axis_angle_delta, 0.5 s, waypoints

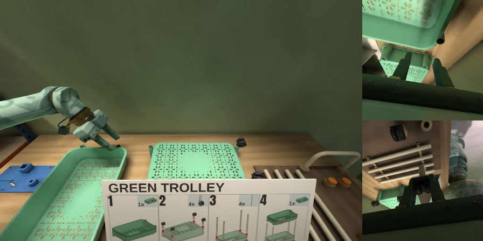R 239 -485 999, 1 40 -92, -100 3 0, 26. L 541 261 934, 0 -47 -88, 100 1 -1, 45. Base. Head 0 38. Camera 179 0 1321, 79 0 -61, 0 -100 0

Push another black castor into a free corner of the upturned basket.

right position: 8.9 12.7 3.1; rotation: -0.08 0.02 -1.00 3.6; gripper: 1.7
left position: 0.0 0.0 -0.1
base: 0.0 0.0 0.0
